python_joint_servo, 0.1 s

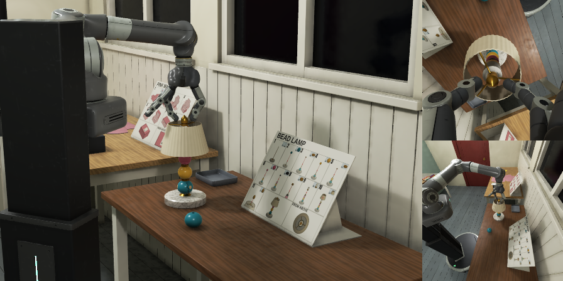R joints -45 79 -84 96 48 100 169, 637 -35 323, -1 0 -100, -35 94 0, 37, tips 0 -31 176, 30 124 158, 0 30 178, -30 125 157. Torso joints 904. Base. Camera -1378 -1000 749, 90 38 -23, 39 -92 0
arm.servo_j([-0.782, 1.373, -1.464, 1.680, 0.844, 1.742, 2.942])
arm.gripper.move(0.037)
arm.move_thumb(0.000, -0.031, 0.176)
arm.move_index(0.030, 0.124, 0.158)
arm.move_middle(0.000, 0.030, 0.178)
arm.move_ring(-0.030, 0.125, 0.157)
torso.move(0.904)
base.move(0.000, 0.000, 0.000)

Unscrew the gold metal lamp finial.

arm.servo_j([-0.783, 1.384, -1.460, 1.685, 0.861, 1.735, 2.938])
arm.gripper.move(0.021)
arm.move_thumb(0.000, -0.020, 0.176)
arm.move_index(0.030, 0.125, 0.157)
arm.move_middle(0.000, 0.018, 0.178)
arm.move_ring(-0.030, 0.124, 0.157)
